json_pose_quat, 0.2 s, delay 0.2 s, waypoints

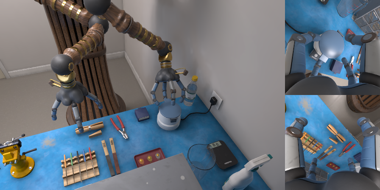R 672 -101 177, 0 0 -100, 0 100 0, 195, tips 0 -110 179, 109 0 179, 0 109 179, -109 0 179. L 724 371 141, 66 -12 -74, 73 -13 67, 112, tips 0 66 179, 65 0 179, 0 -65 179, -65 0 179. Camera 1342 -27 920, -65 25 -72, 34 94 2
{"right": {"position": [0.672, -0.101, 0.177], "rotation": [0.001, 0.000, -1.000, 0.001], "gripper": 0.195, "thumb": [0.000, -0.110, 0.179], "index": [0.109, 0.000, 0.179], "middle": [0.000, 0.109, 0.179], "ring": [-0.109, 0.000, 0.179]}, "left": {"position": [0.724, 0.371, 0.141], "rotation": [0.275, 0.714, 0.601, 0.231], "gripper": 0.112, "thumb": [0.000, 0.066, 0.179], "index": [0.065, 0.000, 0.179], "middle": [0.000, -0.065, 0.179], "ring": [-0.065, 0.000, 0.179]}}

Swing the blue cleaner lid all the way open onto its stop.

{"right": {"rotation": [0.001, 0.000, -1.000, 0.000]}, "left": {"position": [0.727, 0.371, 0.155], "rotation": [0.277, 0.717, 0.598, 0.228], "thumb": [0.000, 0.066, 0.178]}}
